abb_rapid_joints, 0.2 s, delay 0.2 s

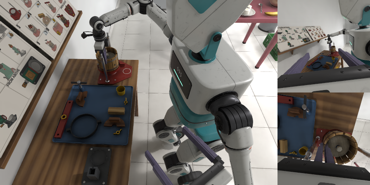R joints 119 71 -121 95 -81 85 38, 445 -434 155, 0 0 -100, -28 -96 0, 8. L joints -4 45 58 124 -42 89 -32, 290 280 416, 35 -93 -7, -94 -35 -3, 128. Torso joints 304. Base. Camera 410 475 918, -12 -62 -78, -98 22 -2
T_ROB_R: MoveAbsJ [118.5,70.6,-121.3,95.3,-81.0,84.9,37.8], vmax, fine, tool0;
T_ROB_R: g_MoveTo 7.8;
T_ROB_L: MoveAbsJ [-4.4,45.1,58.5,124.2,-41.6,88.8,-32.1], vmax, fine, tool0;
T_ROB_L: g_MoveTo 128.0;
Set_torso [304.3];
Set_base [0.0,0.0,0.0];

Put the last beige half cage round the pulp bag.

T_ROB_R: g_MoveTo 19.8;
Set_base [0.1,0.0,0.0];
